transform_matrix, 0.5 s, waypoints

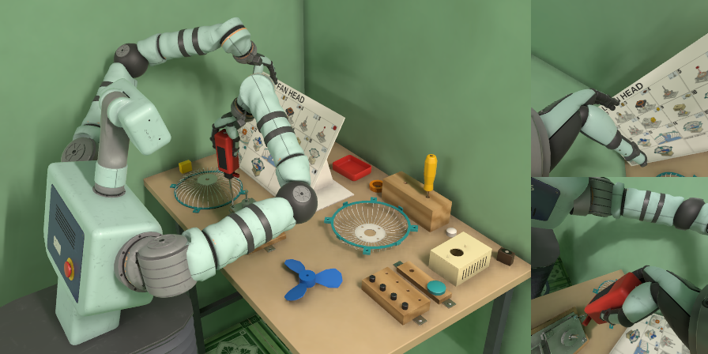R 433 84 246, -1 -1 -100, -40 92 0, 36, tips 16 13 105, 19 62 105, 4 61 104. L 632 220 312, 0 0 -100, -94 -35 0, 81, tips 13 10 103, 18 -89 104, 3 -90 105. Base. Camera -168 -1111 1006, 43 73 -54, 84 -54 -5
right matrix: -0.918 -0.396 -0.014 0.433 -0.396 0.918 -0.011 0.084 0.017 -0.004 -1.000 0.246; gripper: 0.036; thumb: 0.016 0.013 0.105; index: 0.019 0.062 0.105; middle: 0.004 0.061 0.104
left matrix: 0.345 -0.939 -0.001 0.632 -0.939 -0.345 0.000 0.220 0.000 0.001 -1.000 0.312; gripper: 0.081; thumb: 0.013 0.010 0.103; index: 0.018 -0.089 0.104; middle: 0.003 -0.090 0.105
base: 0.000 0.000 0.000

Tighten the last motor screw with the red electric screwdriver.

right matrix: -0.980 -0.199 -0.016 0.433 -0.199 0.980 -0.005 0.062 0.017 -0.002 -1.000 0.279; gripper: 0.021; thumb: 0.014 0.045 0.095; index: 0.017 0.046 0.101; middle: 0.004 0.046 0.098
left matrix: 0.345 -0.939 0.000 0.631 -0.939 -0.345 0.000 0.220 0.000 0.000 -1.000 0.312
